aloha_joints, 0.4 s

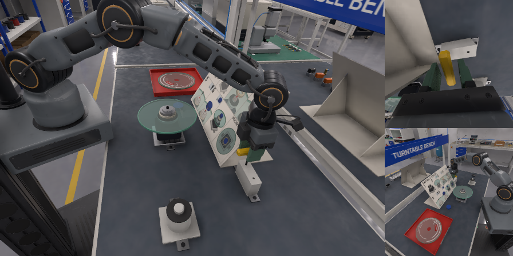R joints 50 56 59 0 65 -27, 443 -462 113, 0 0 -100, -40 -92 0, 38. Torso joints 557. Base. Camera 51 -678 511, 50 60 -63, 80 -60 6
[0.878, 0.973, 1.026, -0.002, 1.140, -0.470, 0.41, 0.557, 0.000, 0.000, 0.000]

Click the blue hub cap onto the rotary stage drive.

[0.863, 0.848, 1.102, -0.003, 1.189, -0.455, 0.68, 0.557, 0.000, 0.000, 0.000]
